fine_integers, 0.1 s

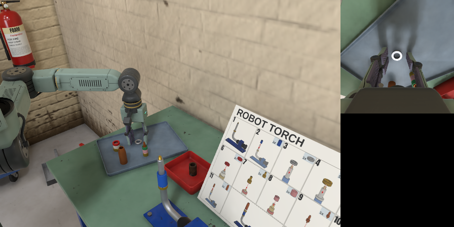R 679 -22 24, 0 0 -100, 34 -94 0, 46. Base. Camera -3 -650 673, 71 49 -51, 53 -84 -7
67853,-2214,2360,-30890,-5494,4,4591,0,0,0

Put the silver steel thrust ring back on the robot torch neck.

67868,-2221,2348,-30888,-5494,0,1687,-8,6,-1
